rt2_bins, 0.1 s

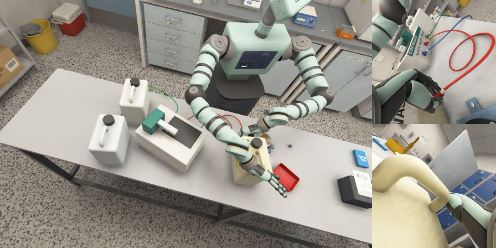R 712 -148 139, 30 23 -93, 67 64 38, 25, tips 46 87 62, 22 121 81, 4 129 86. L 479 -122 58, 20 -1 -98, 8 100 0, 10, tips 13 -28 104, 20 -49 106, 6 -50 105. Base. Camera 848 -544 853, -51 16 -85, 13 99 11

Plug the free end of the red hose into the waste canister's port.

0 128 128 128 128 128 128 176 128 128 128 128 128 128 128 128 128 128 128 127 128 128 128 255 128 128 128 128 128 128 128 128 128 128 128 128
